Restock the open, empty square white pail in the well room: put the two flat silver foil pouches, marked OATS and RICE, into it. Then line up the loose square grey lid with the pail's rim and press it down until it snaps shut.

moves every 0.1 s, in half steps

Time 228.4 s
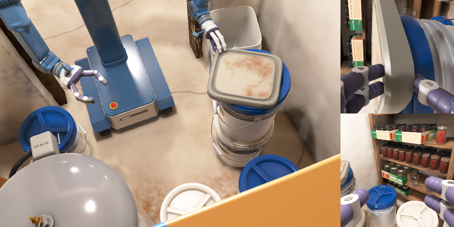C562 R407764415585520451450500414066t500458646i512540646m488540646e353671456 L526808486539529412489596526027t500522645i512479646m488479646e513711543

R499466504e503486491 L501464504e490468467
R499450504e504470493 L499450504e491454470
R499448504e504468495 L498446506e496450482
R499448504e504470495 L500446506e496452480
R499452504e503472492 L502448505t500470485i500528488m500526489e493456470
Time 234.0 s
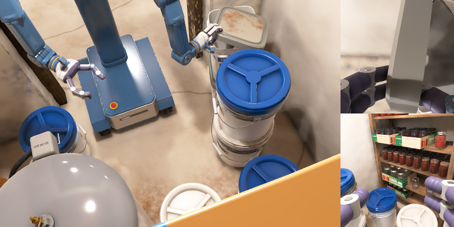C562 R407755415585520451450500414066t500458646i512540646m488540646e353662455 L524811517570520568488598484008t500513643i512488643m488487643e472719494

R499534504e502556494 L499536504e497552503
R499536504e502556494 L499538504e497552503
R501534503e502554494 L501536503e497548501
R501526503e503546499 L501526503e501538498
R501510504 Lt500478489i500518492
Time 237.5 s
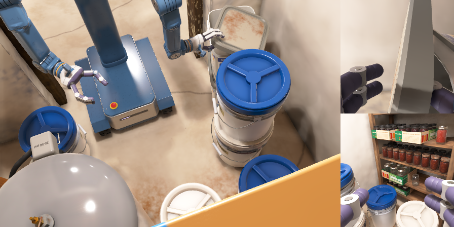C562 R407764415585520451450500414066t500458646i512540646m488540646e353671456 L525821515590522537482597487034t500526646i512476646m488475647e471726493

L499498502499508497500
hold
hold
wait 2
L499496504i500505500m500505500
hold
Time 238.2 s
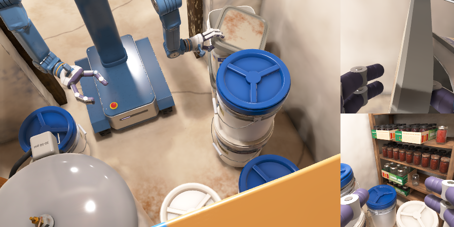C562 R407764415585520451450500414066t500458646i512540646m488540646e353671456 L526821514592521533482598487032t500526646i512478646m488477647e471727493

Li500505500m500506500
Li500505500m500506500
Li500505500m500506500
Li500505500m500506500
Li500505500m500506500
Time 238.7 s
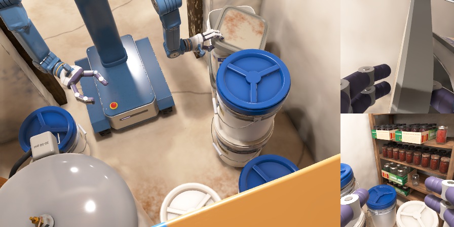C562 R407764415585520451450500414066t500458646i512540646m488540646e353671456 L526821514592521534482598487025t500526646i512484647m488485647e471727493

Li500505500m500506500
Li500505500m500506500
Li500505500m500506500
Li500505500m500501500
Li500505500
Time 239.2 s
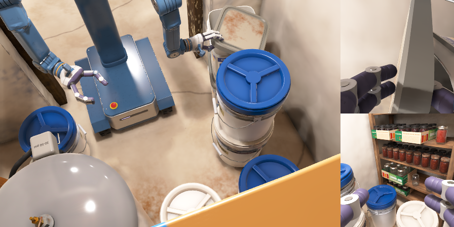C562 R407764415585520451450500414066t500458646i512540646m488540646e353671456 L526820514592521534482598487018t500526646i512491647m488491648e471727493

Lt500496499i500502499m500505498
Lt500483494i500510494m500515493
Lt500471487i500518489m500524488
Lt500469485i500522487m500527485
Lt500475488i500523487m500528484
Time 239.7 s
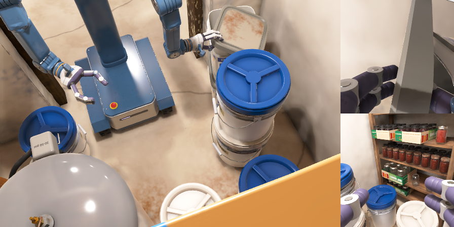C562 R407764415585520451450500414066t500458646i512540646m488540646e353671456 L526820514592520534484598488007t500517642i512495645m488492647e471727493

Lt500478490m500529484
hold
hold
L497498503
L497494503499500504500
L497490503
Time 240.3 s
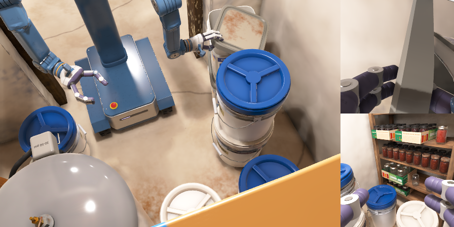C562 R407764415585520451450500414066t500458646i512540646m488540646e353671456 L526820514592518534485598488006t500517642i512495645m488492646e471728493

L497488503499500502500
L497486503500500500500
L495486502500500500500
L495486502500500500500
L497486503503500499500
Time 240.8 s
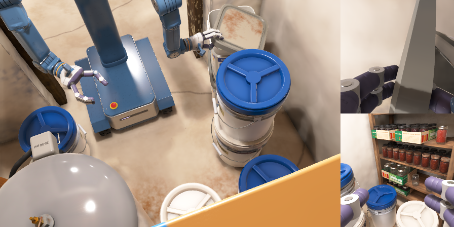C562 R407764415585520451450500414066t500458646i512540646m488540646e353671456 L526817514593516534487599490006t500518643i512496645m488494646e471726493

L497484503503500497500
L499484504501500496500
L499486504501500496500
L499486504501500496500
L499486502502500494500
